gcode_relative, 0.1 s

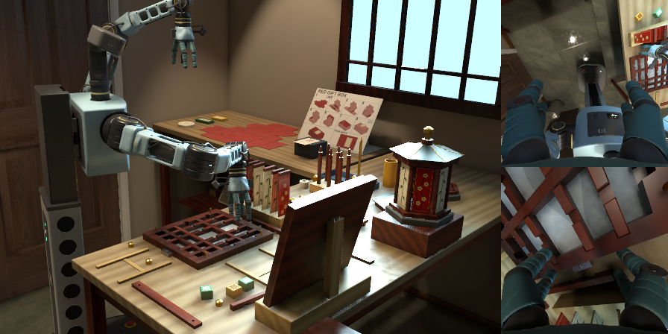R 434 -308 32, -6 -29 -96, 20 93 -30, 90, tips 19 -53 131, 19 53 131, -19 53 131, -19 -53 131. L 396 114 503, 0 0 -100, 0 -100 0, 112, tips 19 66 131, 19 -66 131, -19 -66 131, -19 66 131. Base. Camera -323 -1882 765, 43 85 -30, 89 -45 2

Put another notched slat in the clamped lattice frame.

T1 G91 G1 X2.8 Y-9.0 Z0.0 A0.0 B0.0 C0.0 S89.8
